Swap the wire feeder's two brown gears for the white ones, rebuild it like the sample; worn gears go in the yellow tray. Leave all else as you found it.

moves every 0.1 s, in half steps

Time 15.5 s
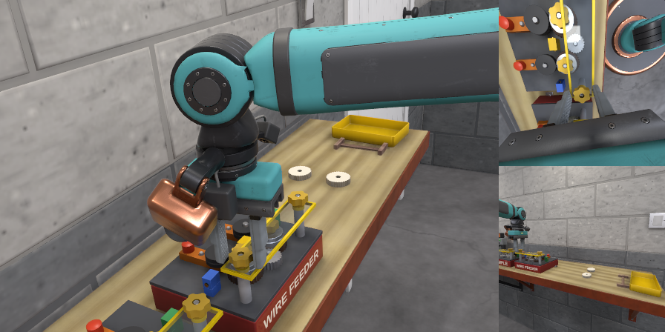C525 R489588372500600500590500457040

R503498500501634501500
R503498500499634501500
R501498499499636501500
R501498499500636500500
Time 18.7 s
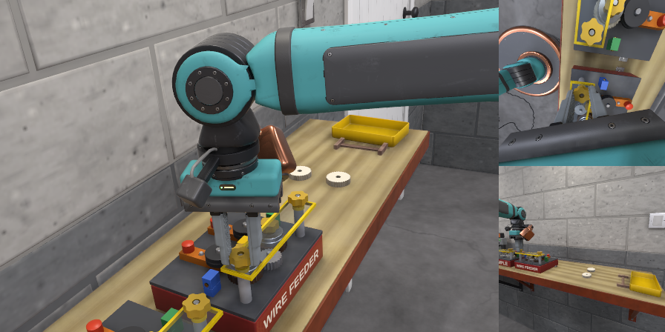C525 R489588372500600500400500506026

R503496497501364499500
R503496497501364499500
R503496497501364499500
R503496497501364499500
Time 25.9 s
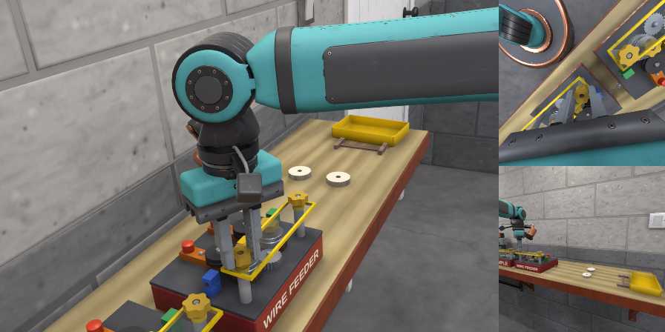C525 R489588372500600500418500443026

R501494499501364499500
R501494499501364499500
R501494499501364499500
R501494499501366501500
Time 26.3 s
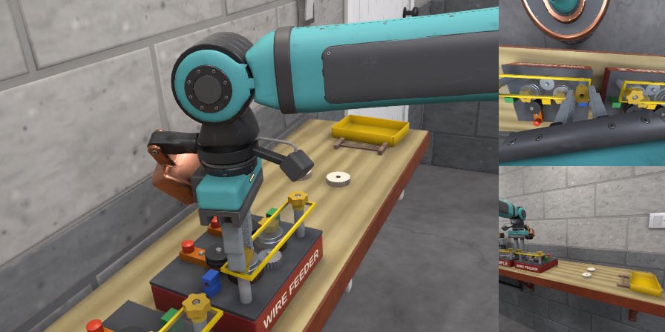C525 R489588372500600499486500401026

R501494499501366501500
R501494499501364501500
R501492499501364501500
R501492499501364501500
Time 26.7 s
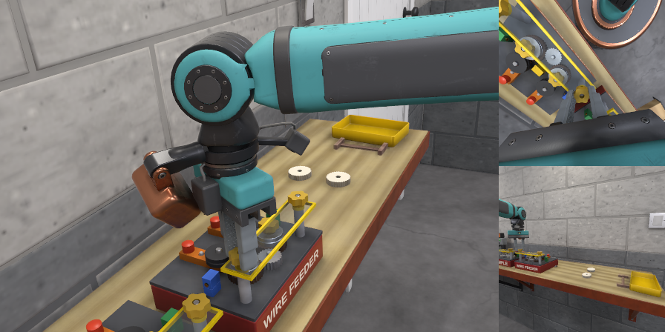C525 R489588372500600500562500422026

R501492499501364501500
R501492499501364501500
R501492499500364500500
R503498500500364500500
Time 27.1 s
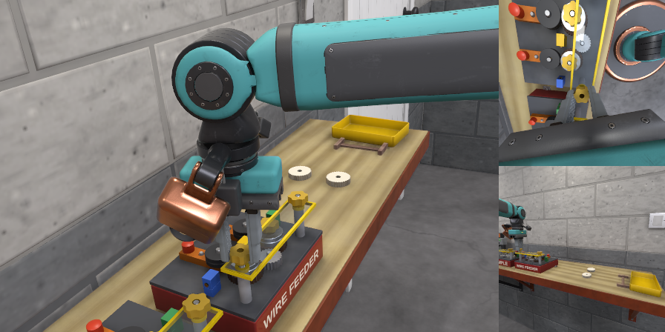C525 R489587372500600500600500492026

R501498499501364499500
R503498500500366500500
R501496499501366499500
R501498499499364499500
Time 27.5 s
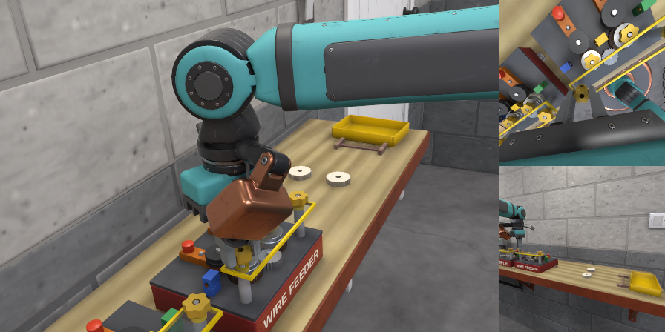C525 R489587372500600500581500558026

R501498499501384499500
R503498500500428500500
R503498500500470500500
hold
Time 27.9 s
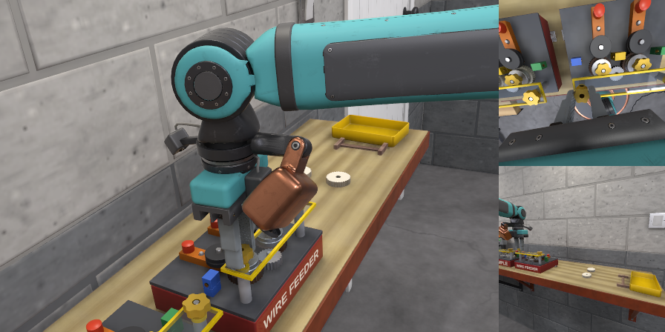C525 R489587372500600500541500591026

R501498499
hold
R501488499
R501474499
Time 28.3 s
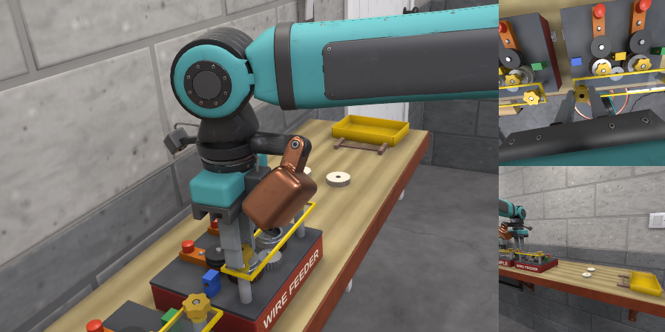C525 R489586372500600500541500591026

R503456503500520500500
R505442509500562500500
R510440520500604500500
R517446539500628500500
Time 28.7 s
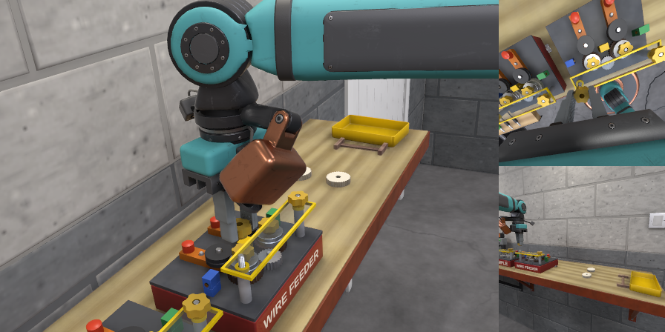C525 R490577374500600500573500569026

R524458559500636500500
R528472575501638501500
R533486583503640500500
R533496586501640499500
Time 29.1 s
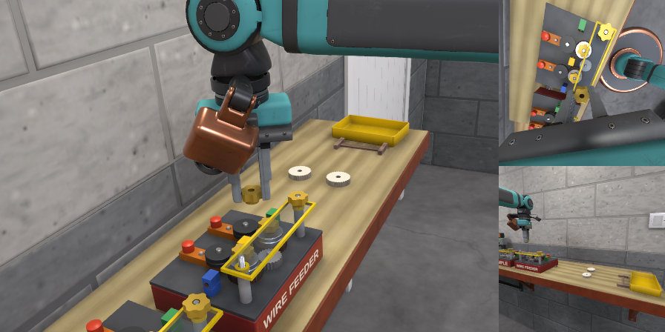C525 R494573387500600500600500492026

R535502588501640499500
R535508588500640500500
R535512588503640500500
R535518585503640500500
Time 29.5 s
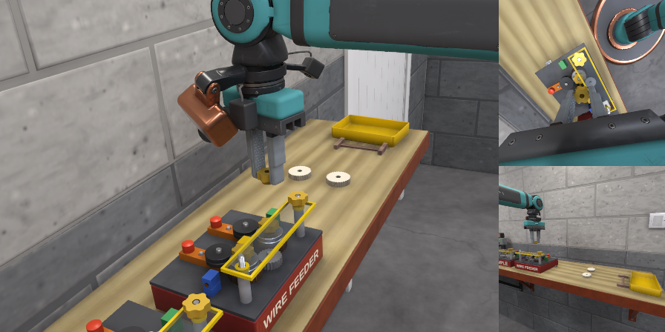C525 R500574402500600499561499420026

R533524583503638500500
R532532582501638499500
R532540579501638499500
R529548573501640499500
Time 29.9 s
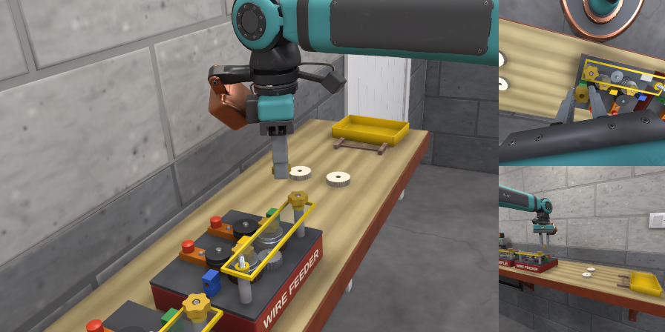C525 R505580416500600499482499402026

R527558568503640500500
R523566560503640500500
R519576550501638499500
R515580540501638499500
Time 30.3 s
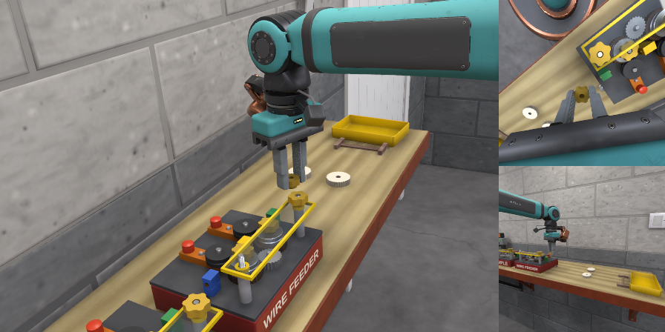C525 R509592427500600499414500448026

R513586532500640500500
R510586520501640501500
R507582513500634500500
R504576504501618499500
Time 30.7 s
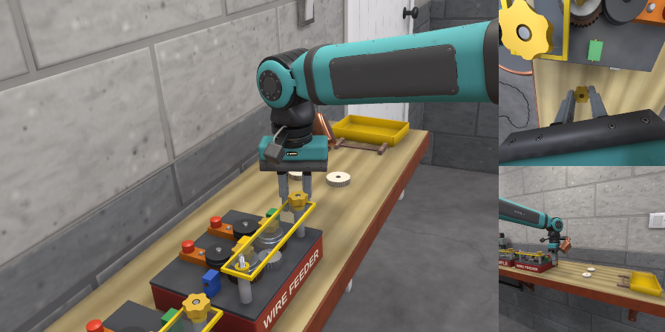C525 R511607431500600500404500528026

R503564503501590499500
R503550500500552500500
R501532499
hold
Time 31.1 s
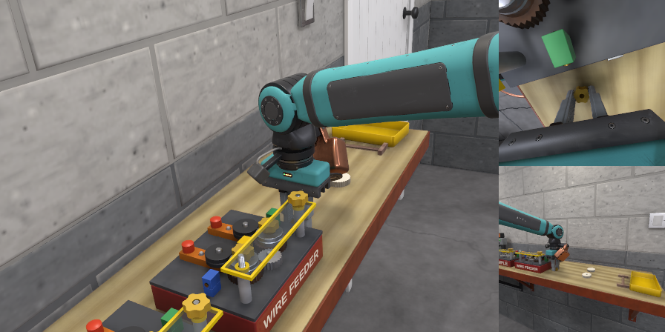C525 R511615431500600500417500556026

hold
hold
R501500499500500500514
hold
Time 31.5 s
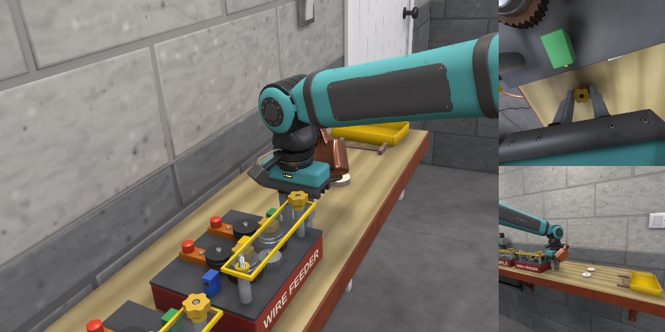C525 R511616431500600500417500556039

hold
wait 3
R500478500
R501454499500504500500
R500416497500522500500
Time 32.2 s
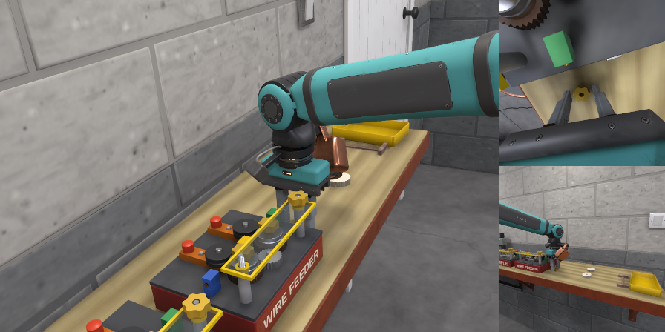C525 R510613431500600500417500556040

R502388490500544500500
R501366483500576500500
R501360469500598500500
R501372448500614500500
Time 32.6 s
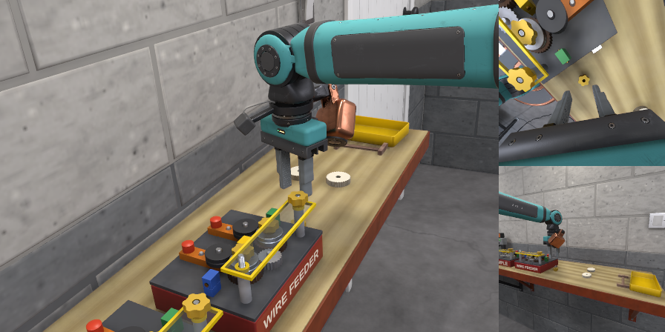C525 R510592429500600500444500583040

R502388428500618500500
R501426412500616500500
R501466404499612501500
R501514418499592501500
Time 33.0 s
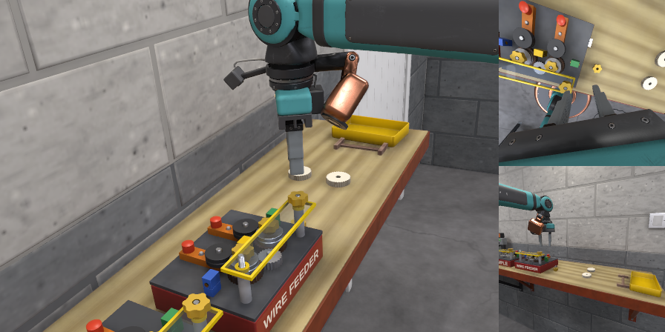C525 R510577415500600501510499600040

R501550445499570501500
R501562475497540500500
R500556492497520500500
R503534497
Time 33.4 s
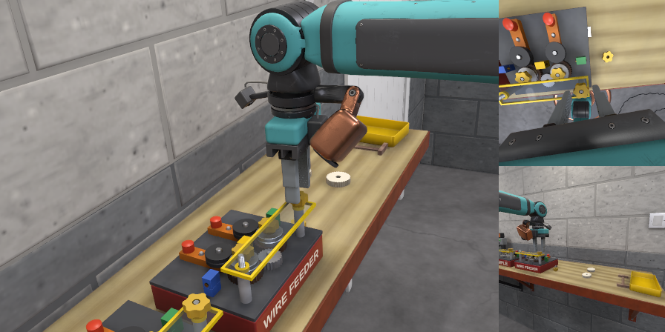C525 R510586408500600500541500591040

R501516499
hold
R501500499
hold
R501498499500500500460
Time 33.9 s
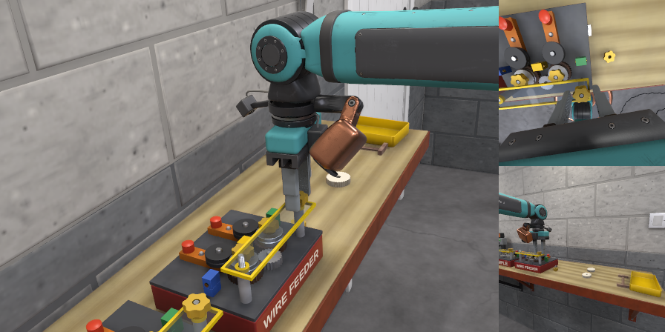C525 R510589408500600500541500591040

R501498499
hold
hold
R503498500500498500500
R503498500501468501500
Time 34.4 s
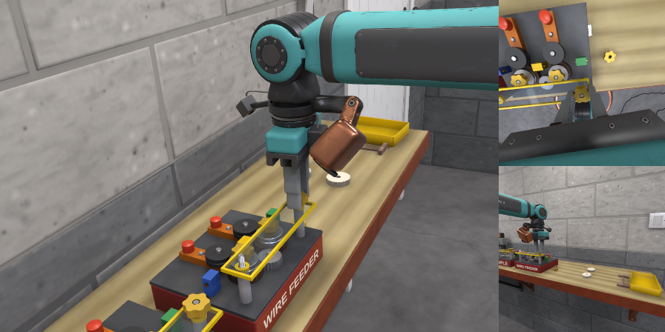C525 R510589408500600500541500591026

R503500500501424501500
R503500500501384501500
R503500500500368500500
R503500500500364500500
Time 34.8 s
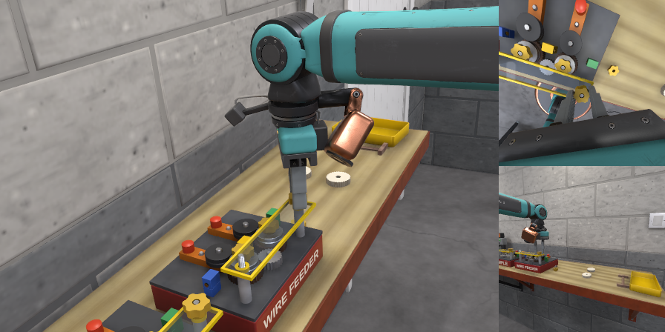C525 R510589408500600500487500599026

R501500499500364500500
R501500499500362500500
R503500497500362500500
R503500497500364500500
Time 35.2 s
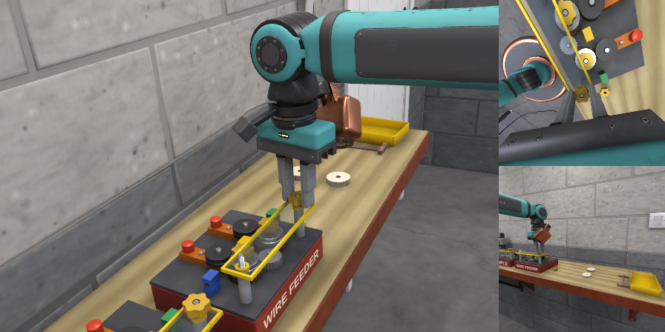C525 R510588408500600500419500558026

R503500497500364500500
R504500499500364500500
R504500499500362500500
R504500499500364500500
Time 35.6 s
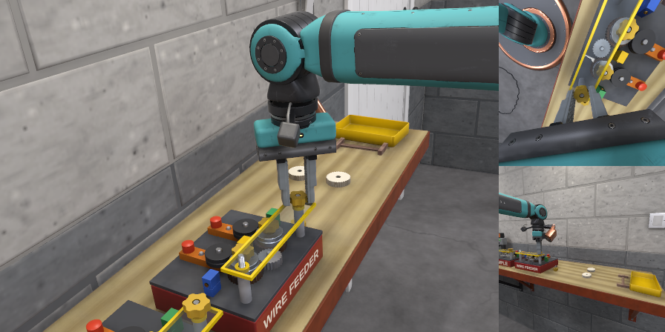C525 R510588408500600500402500481026

R504500499500364500500
R504500499500364500500
R504500499500364500500
R504500499500362500500
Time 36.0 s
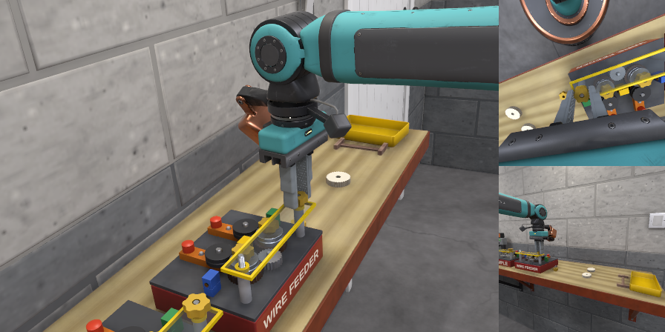C525 R510588408500600500446500416026

R504500499500364500500
R504500499500362500500
R504500499500364500500
R504500499500364500500
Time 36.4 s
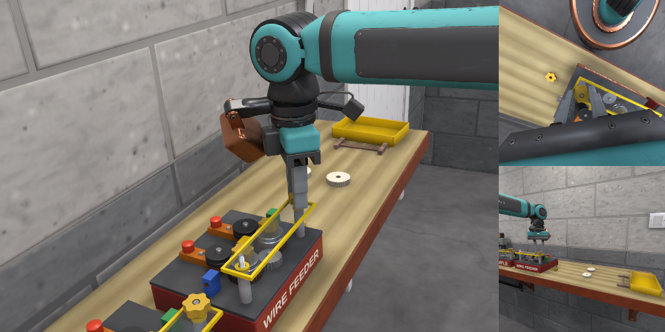C525 R510588408500600500525500403026

R504500499500364500500
R504500499500364500500
R504500499500362500500
R504500499500364500500
